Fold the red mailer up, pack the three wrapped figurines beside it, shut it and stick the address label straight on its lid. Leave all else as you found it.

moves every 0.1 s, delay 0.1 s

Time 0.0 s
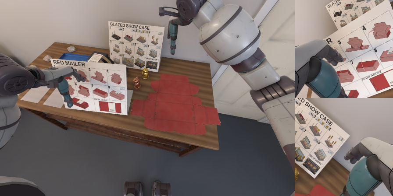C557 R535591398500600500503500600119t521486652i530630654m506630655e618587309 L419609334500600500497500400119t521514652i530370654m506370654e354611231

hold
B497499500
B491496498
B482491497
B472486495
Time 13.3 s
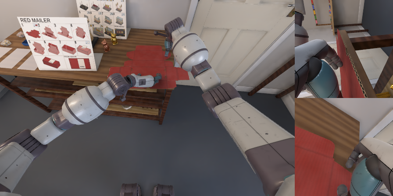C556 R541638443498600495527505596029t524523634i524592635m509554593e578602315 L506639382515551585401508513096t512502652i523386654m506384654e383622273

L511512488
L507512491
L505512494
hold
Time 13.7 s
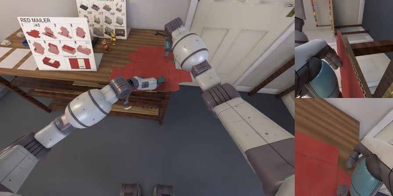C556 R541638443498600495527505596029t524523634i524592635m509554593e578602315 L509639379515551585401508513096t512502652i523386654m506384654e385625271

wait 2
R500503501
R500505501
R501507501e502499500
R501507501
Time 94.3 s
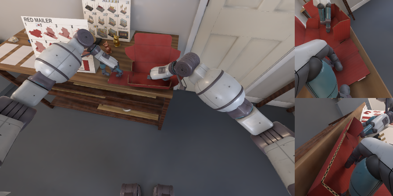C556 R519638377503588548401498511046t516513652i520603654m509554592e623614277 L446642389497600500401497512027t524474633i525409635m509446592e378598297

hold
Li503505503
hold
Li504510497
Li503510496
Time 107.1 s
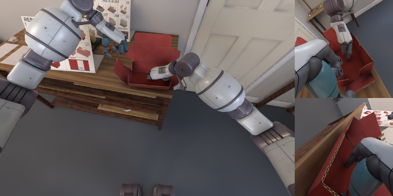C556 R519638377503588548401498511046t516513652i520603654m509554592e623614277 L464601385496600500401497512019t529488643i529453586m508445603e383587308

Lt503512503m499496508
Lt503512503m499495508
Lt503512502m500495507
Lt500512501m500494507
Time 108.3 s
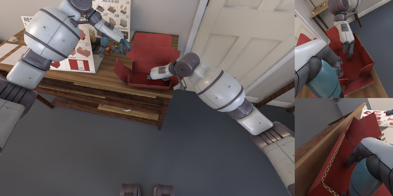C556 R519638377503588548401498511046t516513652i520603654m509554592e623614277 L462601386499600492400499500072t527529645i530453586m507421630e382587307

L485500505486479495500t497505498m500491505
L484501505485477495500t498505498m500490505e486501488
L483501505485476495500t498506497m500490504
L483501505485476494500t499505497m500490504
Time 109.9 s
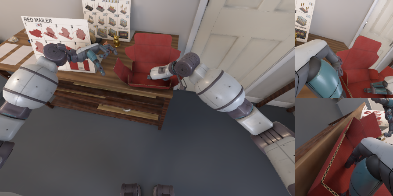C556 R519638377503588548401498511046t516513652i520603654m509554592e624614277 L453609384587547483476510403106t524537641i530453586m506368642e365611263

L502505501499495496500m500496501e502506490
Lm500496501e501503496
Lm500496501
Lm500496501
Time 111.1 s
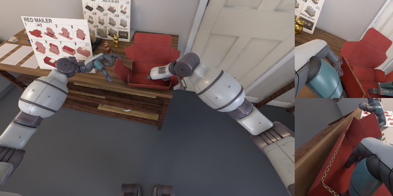C556 R519638377503588548401498511046t516513652i520603654m509554592e623614277 L457625386589543485480507402114t524537641i530453586m506352645e372619261

L507532504498500501500m500496500
L511526502498500501500m500496500e507506501
L515519501m500496500e505505500
L518512500m500496500
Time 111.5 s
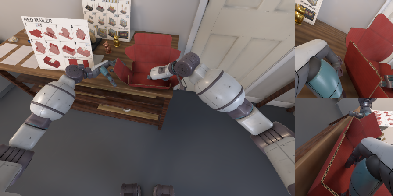C556 R519638377503588548401498511046t516513652i520603654m509554592e623614277 L462636386589543484480505402117t524537641i530453586m506346645e376623261

L519507500m500496500
L516504500m500496499
L511503500m500495499
Lm500495499
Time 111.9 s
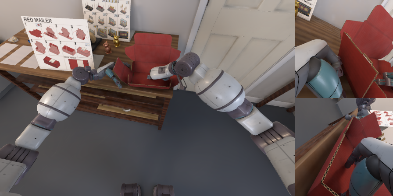C556 R519638377503588548401498511046t516513652i520603654m509554592e623614277 L468637385589543484480505402119t524537641i530453586m506341644e378624261

Lm500496499
L500502502m500496499
Lm500496499
Lm500496498
L502501501m500496498
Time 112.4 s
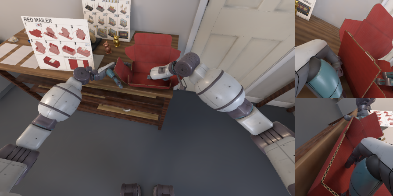C556 R519638377503588548401498511046t516513652i520603654m509554592e623614277 L469637385589543484480505402119t524537641i530453586m506334643e378624262

L505501501m500496498
L509501500
L512500499m500497499
L515500499i500500499m500497499
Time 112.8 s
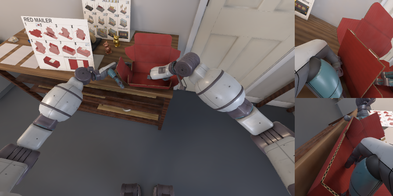C556 R519638377503588548401498511046t516513652i520603654m509554592e623614277 L472637385589543484480504402119t524537641i530453586m506329640e379625262

L516500499501500500500m500497499
L515500499i500499499m500496498
L513500499
L509500500i500499501
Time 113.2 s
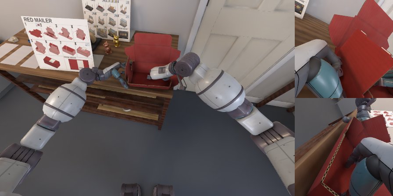C556 R519638377503588548401498511046t516513652i520603654m509554592e623614277 L478636383589543484480506402119t524537641i530452585m506324638e380626262

L506501500i500500502
L503502501i499501502
Li499502502
Li499502500
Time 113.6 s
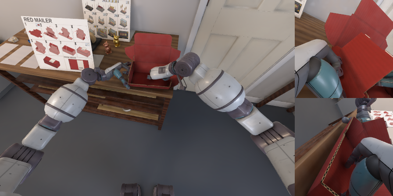C556 R519638377503588548401498511046t516513652i520603654m509554592e623614277 L480636383589543484480506402119t524537641i529454587m506324638e381626262

L501501502500500500500i500502499
Li501500497
Li502499496
Lt499494503i501500500m500512508
Lt498483508i500501503m499513509
L500502502500500500500t496482508m499513508
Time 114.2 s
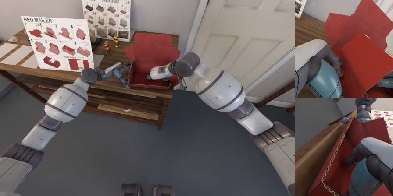C556 R519638377503588548401498511046t516513652i520603654m509554592e623614277 L480636383589543485480506402117t523532644i530455585m506333644e381626262

Lt493482506i499498500m499513507
Lt489478506i499496499m499514507
Lt487474505m500514506
Lt489470504i499497500m500514506
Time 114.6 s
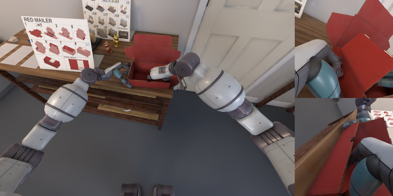C556 R519638377503588548401498511046t516512652i520604654m509554592e623614277 L480636383589543484480506402095t514515650i529452585m504348652e381626262

Lt494471503i500499499m501514505
L501504503t499477503i501501500m501514504
Lt504482503i502504500m502514504
Lt510484503i501503500m500514504
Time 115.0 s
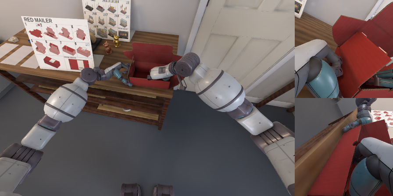C556 R519638377503588548401498511048t516511652i520605654m509554592e623614277 L479636383589543484480505402079t512504653i530452585m506356655e380626262

Lt513485503m499514504
Lt513485503
L503501502i499499500
Lt506485502m500511503
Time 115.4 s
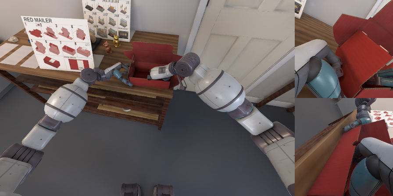C556 R519638377503588548401498511048t516511652i520605654m509554592e624614277 L479636383589543484480507402078t521504653i530454585m505358656e381626262

L502498501500499500500t502484502
L501496500
L501494500501500500500
L501493499
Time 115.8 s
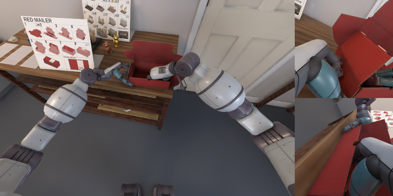C556 R519638377503588548401497511048t516511652i520605654m509554592e624614277 L479635382589544485480508402077t519503653i529453585m503358656e380626261

L500492499501499499500
L500493499t502486502
L500494500501500500500
hold
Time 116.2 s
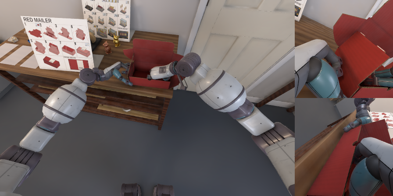C556 R519637377501588548401495510048t516511652i520605654m509554592e624614276 L479633381589543486480508402076t517501654i529453585m501357655e380626260

Lt504488501
Lt505488501
hold
Lt510511499m500489496
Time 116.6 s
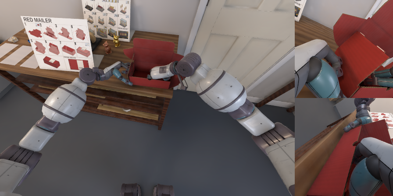C556 R519637377500588548401495510048t516510652i520605654m509554592e624614276 L479633381589543486480508402075t517501653i529453585m501357655e379626260

Lt510508500m500486494
Lt510505500m500486494
R501513503 Lt505505499i501500500m500488494
Lt500505499i501501501m500494498
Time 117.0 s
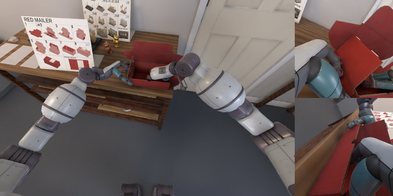C556 R519638377502588548401497510049t514510652i520605654m509554592e624614277 L479632382589543486480509402092t528509653i529453585m500341649e379626261

Lt496504499m500500501
Lt495502499m500508505
Lt495503498m500514507
Lt499503499i499499500m500514506
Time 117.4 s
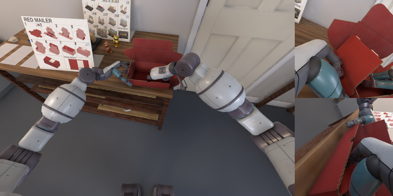C556 R519638377502588548401497510049t515510652i520605654m509554592e624614277 L479632382589543486481509402095t524514652i530454586m500343651e379626261

Lt504502500i499498499m501514506
Lt506499501i499498498m501512504
Lt505499501i499498498m501509504
Lt503496501m501506503
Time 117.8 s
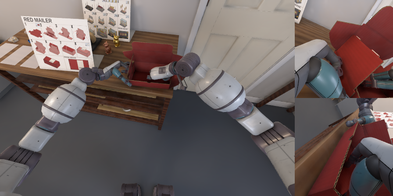C556 R519638376502588548401497510049t515510652i520605654m509554592e624614277 L479632382589543487481510402096t527517651i529452584m500350653e379626260

Lt501495502i500501501m501502501
L502502501i502503503m500499500
L503502503499501500500t499498500m500497498
L503502505500502500500t495503498i502503502m500495498
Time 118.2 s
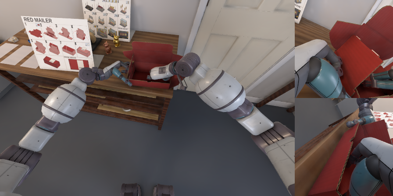C556 R519638377502588548401497510049t515510652i520605654m509554592e624614277 L479632382589543486480510402093t527514652i530454586m500347653e380626261

L503501506500503500500
L502501506t494499500i499498498m500501500
Lt497495502i498497498m500504501
Lt497488504i498496499m500505502
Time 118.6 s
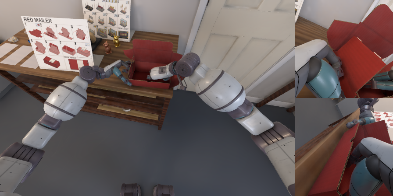C556 R519638377502588548401497510049t515510652i520605654m509554592e624614277 L480632383589543484478510403097t521517651i530453585m500346651e381626263

Lt496488504i498496500m500505502
Lt497486503m501504502
Lt501490503i500500501m506507502
Lt502497501i501503501m505514505
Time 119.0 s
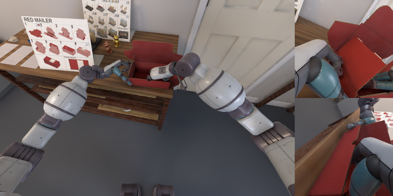C556 R519638377502588548401497510049t515510652i520605654m509554592e624614277 L480632383589543483477509403090t519510653i528450585m501349653e381626263

Li502505500m505514505
Li501503500m504514504
Lt501496501i501501500m505514504
Li500499500m504514504
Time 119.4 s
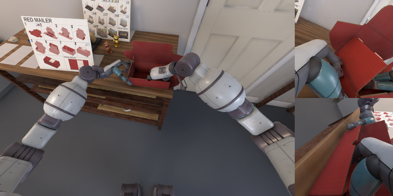C556 R519638377503588548401497510049t515510652i520605654m509554592e624614277 L479632384589543484478510403086t521512652i530454586m506357655e381626263

Lm503514504
Lm502514503
hold
hold
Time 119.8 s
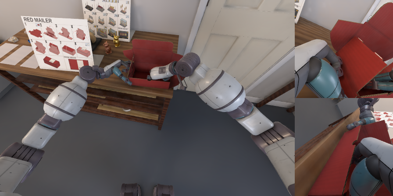C556 R519638377502588548401497510049t515510652i520605654m509554592e624614277 L479632384589543485478510403085t521512652i530453586m507361656e381626263

hold
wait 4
R501503502499500500500t506505501i501497501
Rt507510501i502492501m500500499
R500496500t506519500i502483500m500500497
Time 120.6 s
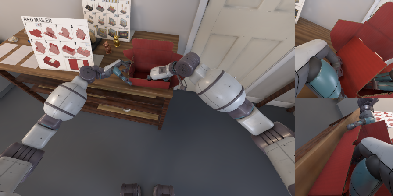C556 R519638376503588548401498510048t517511652i521604654m509554592e624614277 L480632383589543484478510403085t522513652i530453586m508362656e381626263

R498485498t505528497i503476497m500500496
R495472500500501500500t504528495i503475495m500500496
R492463503501501500500t502523495i503479495m500500496
R492467504502501499500t499489503i498508503m500500505
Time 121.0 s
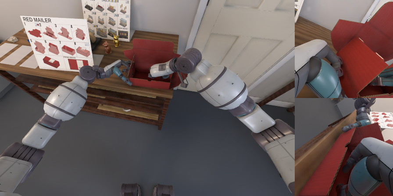C557 R517629376503588548401498511005t523540649i524577651m509554587e623611281 L480632383589543484478510403086t522514652i530453586m508363656e381626262

R495483502t498484504m500500503
hold
Rm500500503
R499495501m500500503 L500500500
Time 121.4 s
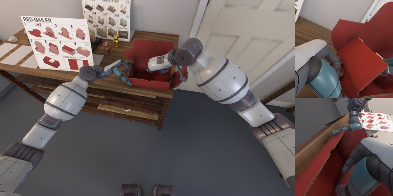C557 R516623377505587549401499512022t521528653i522588655m509554590e622610283 L480632383589543484478510403086t522514652i530453586m509363657e381626263

R495482502502501500500
R491468505503501499500
R487459507504501499500
R486457510504502499500
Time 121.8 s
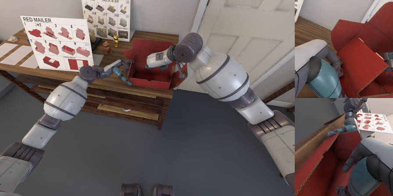C557 R513613379506586552401499513023t521528653i522588655m509554593e619606290 L480632383589543484477510403086t522514652i530453586m508363657e381626263

R489464513503502499500
R494474517502501499500
R499486522
R503494525
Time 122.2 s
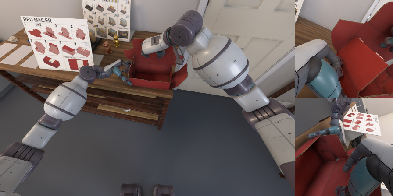C557 R509598385508583555401500515023t521528653i522588655m509554593e614601299 L480632383589543484477510403086t522514652i530453586m508363657e381626263

R504498526501500500500
R504499526t500500501
R504501526
R504503525
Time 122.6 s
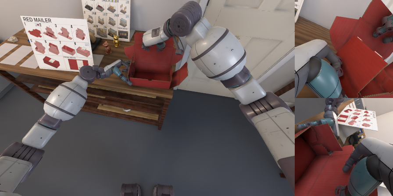C557 R511598397508583555401500515023t522528653i522588655m509554593e611598303 L480632383589543484478509403086t523514652i530453586m508363657e381626263

R504506525
R503508524
R503510522t499500500
R503511519
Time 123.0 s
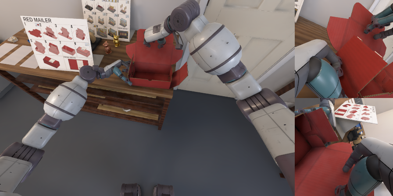C557 R513600407508583555401500515023t522528654i522588655m509554593e608597305 L480632383589543484478509403086t523514652i530453586m508363657e381626263

R503509514
R501505508
R500502503t498499499
R500501501
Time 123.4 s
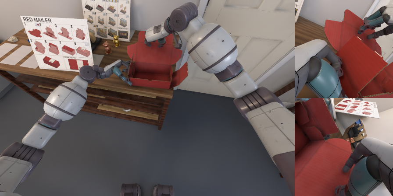C557 R513603412508583555401500515023t522528654i522588655m509554593e607598306 L480632383589543484478509403086t523514652i530453586m508363657e381626262

hold
Rt501500500
R500501501
R501503503
R502505505i500500499
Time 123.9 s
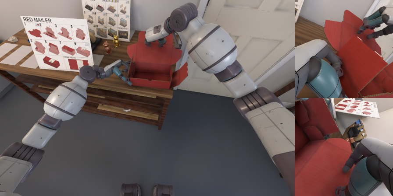C557 R514604413508583556401499515023t521527653i522588655m509554593e606598306 L480632383589543484478509403086t523514652i530453586m508363657e381626263

R502507506
R502506504
R501501499
R500495492i500499500
